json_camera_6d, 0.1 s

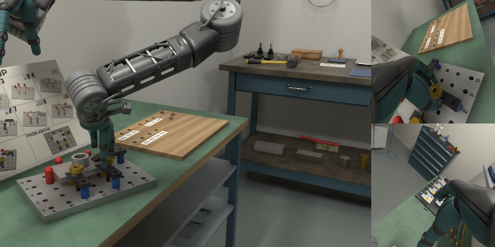R -297 -123 665, -1 95 32, -22 31 -92, 96, tips 15 -12 123, 21 106 124, 4 106 125, -13 107 122. L -198 87 946, 0 95 32, 8 32 -94, 36, tips 15 -21 124, 24 -73 126, 7 -73 125, -10 -40 64. Base. Camera 471, 1 -95 -32
{"right": {"position": [-0.297, -0.123, 0.665], "rotation": [0.975, 0.083, -0.208, -0.224, 0.310, -0.924], "gripper": 0.096, "thumb": [0.015, -0.012, 0.123], "index": [0.021, 0.106, 0.124], "middle": [0.004, 0.106, 0.125], "ring": [-0.013, 0.107, 0.122]}, "left": {"position": [-0.198, 0.087, 0.946], "rotation": [0.997, -0.026, 0.079, 0.084, 0.317, -0.945], "gripper": 0.036, "thumb": [0.015, -0.021, 0.124], "index": [0.024, -0.073, 0.126], "middle": [0.007, -0.073, 0.125], "ring": [-0.010, -0.040, 0.064]}, "base": [0.000, 0.000, 0.000]}

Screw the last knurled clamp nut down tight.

{"right": {"position": [-0.296, -0.123, 0.665], "rotation": [0.974, 0.084, -0.208, -0.224, 0.310, -0.924], "gripper": 0.096, "thumb": [0.015, -0.012, 0.123], "index": [0.021, 0.106, 0.124], "middle": [0.004, 0.106, 0.125], "ring": [-0.013, 0.107, 0.122]}, "left": {"position": [-0.198, 0.088, 0.946], "rotation": [0.833, -0.173, 0.525, 0.553, 0.268, -0.789], "gripper": 0.035, "thumb": [0.016, -0.024, 0.124], "index": [0.024, -0.070, 0.126], "middle": [0.007, -0.070, 0.125], "ring": [-0.010, -0.040, 0.066]}, "base": [0.000, 0.000, 0.000]}
